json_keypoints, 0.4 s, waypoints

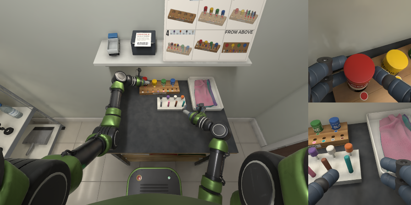R 489 -225 131, 85 -2 -52, -3 -100 -1, 54, tips 0 -36 146, 12 35 146, -12 35 146. L 750 70 84, 70 -31 -65, -41 -91 0, 30, tips 0 23 145, 12 -24 147, -12 -23 146. Base. Head 0 57. Camera 103 0 787, 54 0 -84, 0 -100 0
{"right": {"points": [386.7, -222.4, 193.6, 490.1, -187.9, 131.3, 487.9, -261.9, 130.7], "thumb": [0.0, -36.1, 145.7], "index": [11.5, 35.0, 146.3], "middle": [-11.5, 35.1, 146.4]}, "left": {"points": [666.0, 107.2, 161.3, 739.5, 47.0, 83.9, 759.8, 92.4, 83.9], "thumb": [0.0, 23.4, 144.7], "index": [11.5, -24.0, 146.6], "middle": [-11.5, -23.0, 146.4]}, "base": [0.0, 0.0, 0.000], "head": [-0.001, 1.000]}

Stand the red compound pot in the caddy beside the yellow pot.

{"right": {"points": [386.9, -222.5, 193.5, 490.2, -187.8, 131.2, 488.1, -262.0, 130.6], "thumb": [0.0, -36.4, 145.7], "index": [11.5, 34.9, 146.3], "middle": [-11.5, 35.4, 146.4]}, "left": {"points": [666.0, 103.0, 159.3, 742.7, 52.0, 80.3, 756.9, 83.7, 81.3], "thumb": [0.0, 12.1, 141.6], "index": [11.5, -13.1, 143.6], "middle": [-11.5, -13.1, 143.4]}, "base": [-0.1, 0.1, 0.000]}
